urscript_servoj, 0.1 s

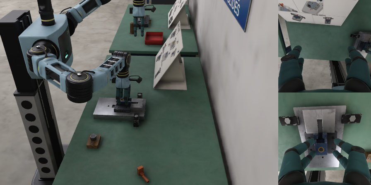R joints 85 49 -92 118 -95 87 -15, 406 -149 85, 0 0 -100, -9 -100 0, 47, tips 19 -32 130, 19 31 131, -19 31 131, -19 -31 131. L joints 120 43 -97 91 -68 103 -41, 478 201 310, 0 0 -100, 0 -100 0, 112, tips 19 66 131, 19 -66 131, -19 -66 131, -19 66 131. Torso joints 676. Base. Camera 510 -1253 847, -2 84 -55, 100 2 -1
servoj([1.4896, 0.8537, -1.6032, 2.0668, -1.6649, 1.5141, -0.2615]) # right
rq_move(148) # right
set_thumb([0.019, -0.032, 0.130]) # right
set_index([0.019, 0.031, 0.131]) # right
set_middle([-0.019, 0.031, 0.131]) # right
set_ring([-0.019, -0.031, 0.131]) # right
servoj([2.1016, 0.7543, -1.7003, 1.5831, -1.1799, 1.8011, -0.7215]) # left
rq_move(0) # left
set_thumb([0.019, 0.066, 0.131]) # left
set_index([0.019, -0.066, 0.131]) # left
set_middle([-0.019, -0.066, 0.131]) # left
set_ring([-0.019, 0.066, 0.131]) # left
set_torso([0.676])
set_base([0.000, 0.000, 0.0000])

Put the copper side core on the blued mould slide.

servoj([1.5139, 1.0081, -1.5678, 2.0548, -1.6109, 1.5470, -0.3001]) # right
rq_move(145) # right
set_thumb([0.019, -0.032, 0.131]) # right
set_index([0.019, 0.033, 0.131]) # right
set_middle([-0.019, 0.033, 0.131]) # right
set_ring([-0.019, -0.033, 0.131]) # right
servoj([2.1019, 0.7532, -1.7000, 1.5820, -1.1797, 1.8016, -0.7215]) # left
set_base([0.000, 0.000, 0.0001])
